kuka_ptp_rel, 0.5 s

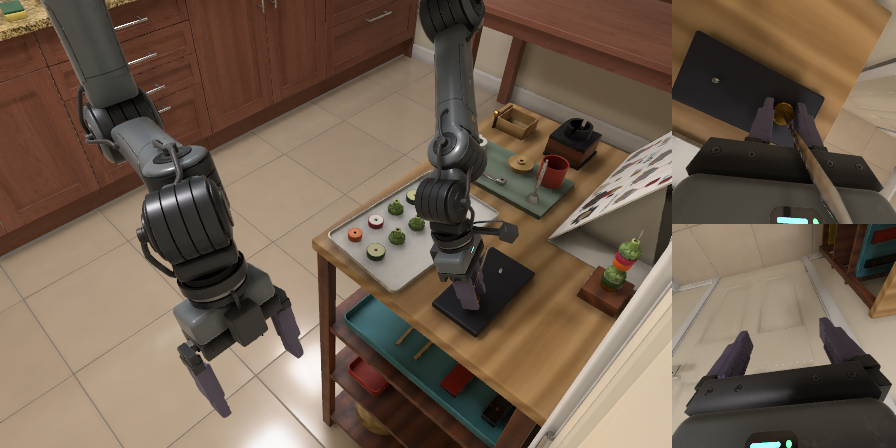R joints -4 -3 9 115 16 -91 -25, 456 -309 233, 34 0 -94, 0 100 0, 94. L joints 30 19 -69 70 -19 -59 -78, 502 113 38, 41 13 -90, 31 -95 0, 30. Torso joints 771. Base. Camera 725 -443 760, -51 49 -71, 69 72 0

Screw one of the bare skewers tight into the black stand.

R: PTP_REL {A1 -0.01, A2 0.04, A3 -0.01, A4 0.07, A5 0.00, A6 -0.08, A7 0.02}
L: PTP_REL {A1 12.73, A2 8.83, A3 -17.00, A4 0.01, A5 -7.39, A6 35.95, A7 -34.23}
L: GRIP(0.0)
